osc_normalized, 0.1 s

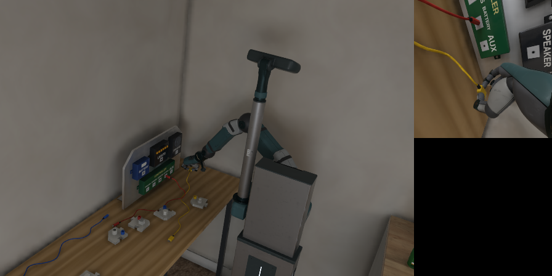R 287 638 868, 46 10 -88, -23 97 0, 5, tips 18 32 107, 20 60 109, 7 44 63. Base. Camera -1477 -300 2020, 82 40 -42, 48 -87 11

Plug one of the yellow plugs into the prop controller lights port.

[-0.001, -0.037, -0.001, 0.000, 0.000, 0.000, 1.00, 0.000, 0.000, 0.000, 0.000, 0.000, 0.000, 0.000, 0.000, 0.000, 0.000, 0.000, 0.000]
